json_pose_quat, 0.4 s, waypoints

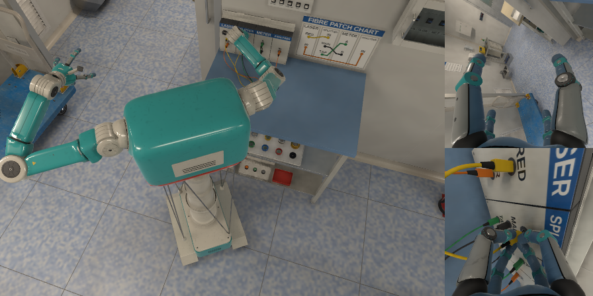R 621 -454 145, 55 -46 -70, -10 -87 49, 6, tips 0 -15 120, 7 0 116, 0 5 116, -13 0 120. L 384 356 428, 80 -37 -47, -54 -79 -30, 126, tips 0 73 123, 73 0 123, 0 -73 123, -73 0 123. Base. Camera -652 70 1364, 47 -14 -87, -30 -95 -1
{"right": {"position": [0.621, -0.454, 0.145], "rotation": [0.256, 0.921, 0.025, 0.293], "gripper": 0.006, "thumb": [0.000, -0.015, 0.120], "index": [0.007, 0.000, 0.116], "middle": [0.000, 0.005, 0.116], "ring": [-0.013, 0.000, 0.120]}, "left": {"position": [0.384, 0.356, 0.428], "rotation": [0.020, 0.792, -0.327, 0.515], "gripper": 0.126, "thumb": [0.000, 0.073, 0.123], "index": [0.073, 0.000, 0.123], "middle": [0.000, -0.073, 0.123], "ring": [-0.073, 0.000, 0.123]}, "base": [0.000, 0.000, 0.000]}

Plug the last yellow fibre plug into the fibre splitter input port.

{"right": {"position": [0.627, -0.457, 0.145], "gripper": 0.000, "thumb": [0.000, -0.001, 0.112], "index": [-0.006, 0.000, 0.107], "middle": [0.000, -0.007, 0.108], "ring": [0.008, -0.001, 0.105]}}
